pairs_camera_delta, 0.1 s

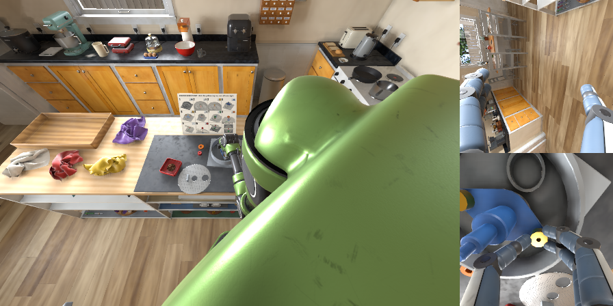R -32 10 1020, 0 56 83, 50 72 -49, 15, tips 0 -15 145, 12 17 146, -12 17 147. L -545 516 442, -82 25 52, 57 51 65, 126, tips 0 75 145, 12 -74 147, -12 -74 147. Base. Head -54 56. Camera 922, 0 -56 -83

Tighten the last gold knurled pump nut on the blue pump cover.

R: position x=+0 y=-1 z=+0 rotation rx=+0.3 ry=+0.2 rz=-0.1 grip=-15 thumb thumb_x=+0 thumb_y=+8 thumb_z=-3 index index_x=+0 index_y=-6 index_z=-2 middle middle_x=+0 middle_y=-8 middle_z=-3 | base forward=+0 left=+0 turn_left=+0.0
